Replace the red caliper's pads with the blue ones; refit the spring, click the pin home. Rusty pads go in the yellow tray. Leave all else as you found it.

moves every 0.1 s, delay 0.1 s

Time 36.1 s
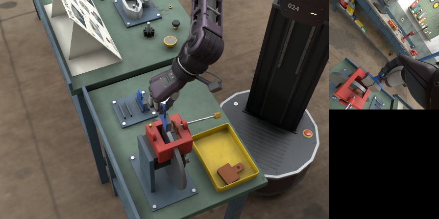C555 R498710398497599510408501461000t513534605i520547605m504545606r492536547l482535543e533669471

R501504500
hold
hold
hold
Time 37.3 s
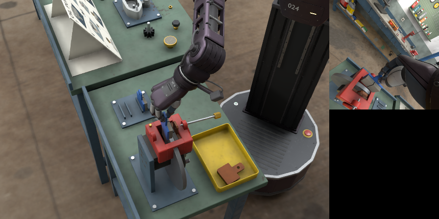C555 R498713398496599510408500461000t513534605i520547605m504545606r492536547l482535543e533670471

R500505499503491501500
R501505499502494500500
R501504499t500516494m500491495
R501504499
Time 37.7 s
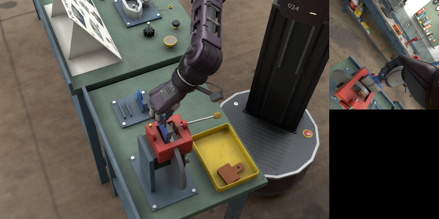C555 R497715397494599513413501451000t513533605i520547605m504545606r492536547l482535543e532671471

R500503499499500500500
R499502499498500500500
R499503501497500499500
R499505503496500499500
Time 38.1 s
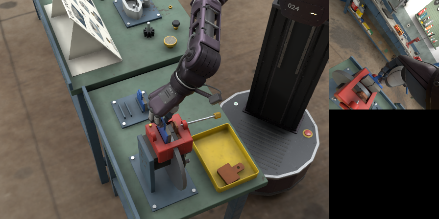C555 R496717396495599511413501450000t513533605i520547605m505545606r492536547l482535543e531673471

R499506504496500499500
R500507505496500498500
R501509505496500498500
R501510504497500499500
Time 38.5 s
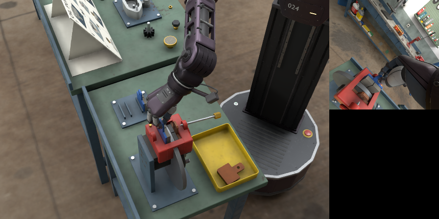C555 R496720397497600506413500450000t513533605i520547605m505545606r492536547l482535543e527672474

R502513503
R502515502499500499500e497504500
R502514501
R502511501
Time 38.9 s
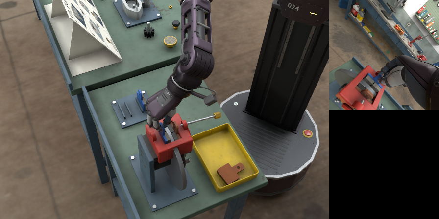C555 R496727398498600503413500450000t513533605i520547605m505545606r492536547l482535543e524674476

hold
hold
R501499501
hold
